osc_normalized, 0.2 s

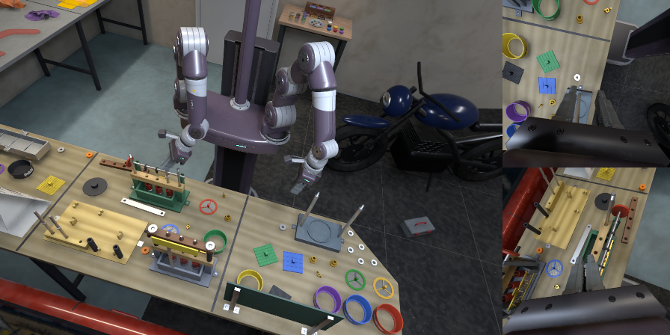R 331 -179 229, 29 -50 -82, -86 -50 0, 8. L 284 322 273, 0 -17 -99, -100 -1 0, 36. Base. Camera 976 208 1132, -64 -6 -77, -25 96 13

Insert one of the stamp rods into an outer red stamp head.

[-0.003, 0.000, -0.004, 0.004, 0.000, 0.000, 1.00, 0.000, 0.000, 0.000, 0.000, 0.000, 0.000, 0.24, 0.000, 0.000, 0.000]
